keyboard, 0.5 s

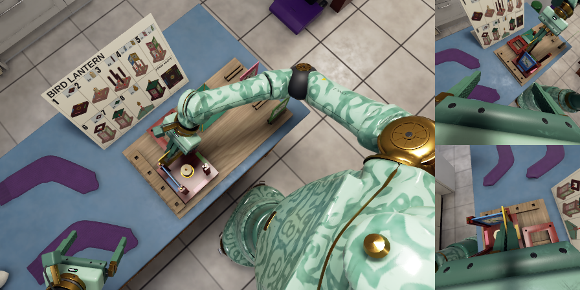R -143 861 173, -43 81 -40, -68 0 74, 2. L -283 721 -67, 7 78 63, 99 0 -12, 110. Base. Camera 1938, 0 98 22, 100 0 0

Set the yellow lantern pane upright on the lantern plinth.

R> f27 x2
